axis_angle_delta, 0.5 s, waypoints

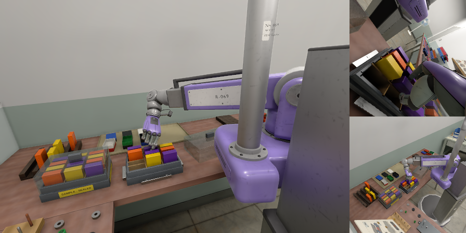R 223 465 86, -14 33 -93, -96 -27 4, 11, tips 15 25 122, 16 70 123, 7 32 70, -7 29 65, -17 31 57. Base. Camera -406 340 441, 95 2 -33, 0 -100 -5

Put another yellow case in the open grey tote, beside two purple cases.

position: 0.0 0.3 2.3; rotation: -0.05 0.00 -1.00 1.3; gripper: 1.0; thumb: 0.0 0.4 -0.2; index: 0.0 -0.1 0.0; middle: -0.1 0.4 1.6; ring: -0.1 0.2 1.2; little: -0.1 0.1 1.3
base: 0.0 0.0 0.0
